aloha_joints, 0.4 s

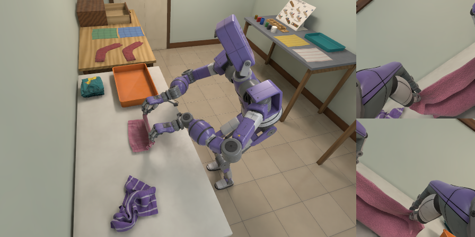R joints 76 36 -54 110 -1 -61 60, 645 -101 106, 56 5 -83, 82 8 56, 0, tips 16 38 125, 22 54 127, 1 52 126, -12 47 122. L joints 100 41 -84 110 0 -69 86, 643 106 107, 56 0 -83, -83 0 -56, 0, tips 14 -39 124, 21 -52 126, 3 -54 126, -12 -47 121. Torso joints 344. Base. Camera 759 865 1034, -23 -67 -71, -96 27 5
[1.746, 0.722, -1.474, 1.922, 0.007, -1.202, 1.498, 0.00, 0.014, -0.039, 0.124, 0.021, -0.052, 0.126, 0.003, -0.054, 0.126, -0.012, -0.047, 0.121, 1.333, 0.634, -0.939, 1.916, -0.017, -1.070, 1.050, 0.00, 0.016, 0.038, 0.125, 0.022, 0.054, 0.127, 0.001, 0.052, 0.126, -0.012, 0.047, 0.122, 0.344, 0.000, 0.000, 0.000]

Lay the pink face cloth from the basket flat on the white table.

[1.705, 0.739, -1.517, 1.967, -0.065, -1.231, 1.555, 0.00, 0.020, -0.073, 0.107, 0.019, -0.031, 0.116, 0.005, -0.043, 0.120, -0.012, -0.047, 0.121, 1.253, 0.652, -0.945, 1.962, -0.095, -1.067, 1.089, 0.00, 0.020, 0.076, 0.107, 0.018, 0.028, 0.114, 0.004, 0.041, 0.120, -0.012, 0.047, 0.122, 0.344, 0.000, 0.000, 0.000]
